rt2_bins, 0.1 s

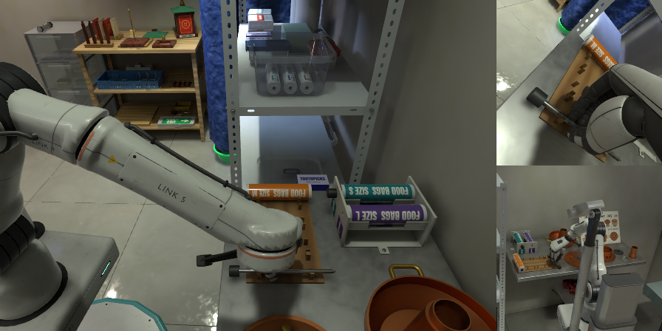R 622 100 30, 17 2 -99, -13 99 0, 5, tips 22 52 177, 34 79 178, 9 79 179, -14 57 86, -30 57 77. Base. Camera 640 -357 653, -12 80 -59, 99 14 -1

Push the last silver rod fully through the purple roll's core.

0 128 128 134 128 128 128 255 128 128 128 128 128 128 128 128 128 128 128 128 128 128 128 128 128 128
